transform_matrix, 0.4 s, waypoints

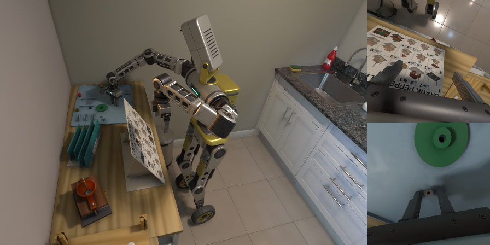R 486 -463 17, 0 0 -100, 55 -83 0, 34. L 364 174 344, 0 0 -100, 0 100 0, 110. Base. Camera 638 929 1047, -35 -67 -66, -92 39 8
right matrix: 0.834 0.552 0.001 0.486 0.552 -0.834 -0.004 -0.463 -0.002 0.004 -1.000 0.017; gripper: 0.034
left matrix: -1.000 -0.001 0.002 0.364 -0.001 1.000 0.000 0.174 -0.002 0.000 -1.000 0.344; gripper: 0.110
base: 0.000 0.000 0.000

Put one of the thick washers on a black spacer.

right matrix: 0.833 0.553 0.001 0.486 0.553 -0.833 -0.005 -0.462 -0.001 0.005 -1.000 0.017; gripper: 0.000
